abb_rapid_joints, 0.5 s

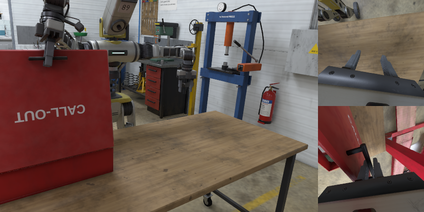R joints 119 36 -109 31 -88 93 -97, 591 -481 454, 26 -22 -94, 96 0 26, 14. L joints 101 95 -100 131 89 -91 17, 291 368 225, 0 0 -100, 33 95 0, 59. Torso joints 480. Base. Camera 1463 -666 573, -78 56 -28, 57 82 5
T_ROB_R: MoveAbsJ [119.4,36.4,-109.3,31.5,-87.8,92.6,-97.1], vmax, fine, tool0;
T_ROB_R: g_MoveTo 14.0;
T_ROB_L: MoveAbsJ [101.0,94.9,-100.5,130.6,89.5,-90.8,16.8], vmax, fine, tool0;
T_ROB_L: g_MoveTo 59.0;
Set_torso [479.8];
Set_base [0.0,0.0,0.0];

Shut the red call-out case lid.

T_ROB_R: MoveAbsJ [127.1,53.2,-110.7,64.0,-93.6,89.8,-81.1], vmax, fine, tool0;
